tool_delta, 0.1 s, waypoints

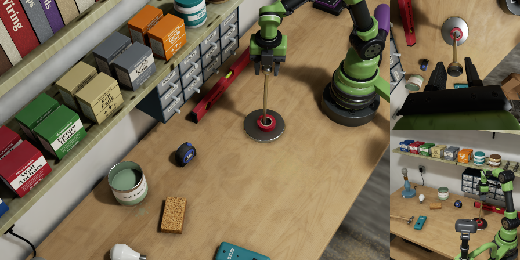R 120 912 900, 0 100 0, 99 0 -16, 40. Camera 1179, -7 79 61, 100 9 0

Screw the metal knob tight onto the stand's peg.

R500500500500500435500
